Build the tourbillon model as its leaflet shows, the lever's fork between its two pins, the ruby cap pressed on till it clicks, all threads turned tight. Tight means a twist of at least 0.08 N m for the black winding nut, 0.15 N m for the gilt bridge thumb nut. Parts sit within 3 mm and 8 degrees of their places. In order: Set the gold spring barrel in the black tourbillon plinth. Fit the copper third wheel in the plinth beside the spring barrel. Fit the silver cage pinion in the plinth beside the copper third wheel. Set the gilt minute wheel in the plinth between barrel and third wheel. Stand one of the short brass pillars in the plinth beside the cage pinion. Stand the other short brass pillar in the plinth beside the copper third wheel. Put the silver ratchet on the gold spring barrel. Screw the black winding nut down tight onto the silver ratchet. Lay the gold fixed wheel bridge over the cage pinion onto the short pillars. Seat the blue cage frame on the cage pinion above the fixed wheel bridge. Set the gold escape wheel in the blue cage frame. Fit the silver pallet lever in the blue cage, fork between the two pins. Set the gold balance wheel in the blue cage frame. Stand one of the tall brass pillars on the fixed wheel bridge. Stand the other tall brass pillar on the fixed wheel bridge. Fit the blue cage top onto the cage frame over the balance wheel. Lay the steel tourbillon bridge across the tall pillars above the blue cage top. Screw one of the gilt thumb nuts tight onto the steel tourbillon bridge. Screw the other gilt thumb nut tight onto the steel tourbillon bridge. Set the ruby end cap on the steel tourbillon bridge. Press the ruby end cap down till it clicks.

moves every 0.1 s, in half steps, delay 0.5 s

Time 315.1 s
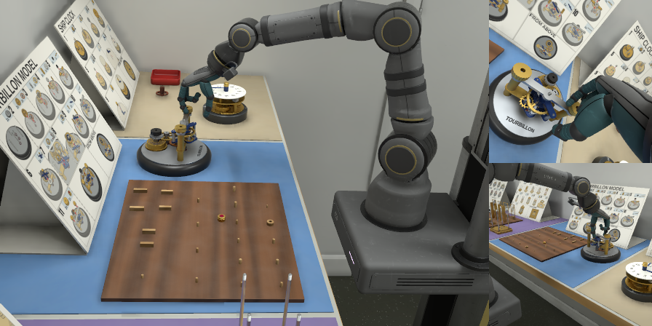C528 R481630548500600500403500525023t513513604i514561605m505537562e581568523

R527500491i499492500
R520500479i500492500
R511498470i502491500
R499500463i502492500
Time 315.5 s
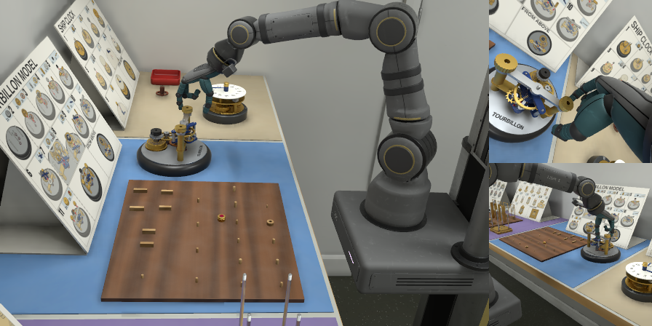C528 R482630554500600500403500525029t513513604i513573605m505537562e581568524

R485500459i502494500
R474500467
R470502480i501502500
R470502498i500504500
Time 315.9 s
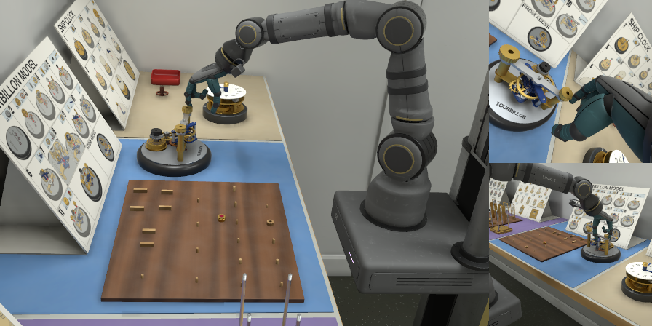C528 R486630554500600500403500526028t513513604i511569605m505537562e584567522

R474500511i500505501
R481500524i500507501
R487500534i499509501
R500502540i498509500
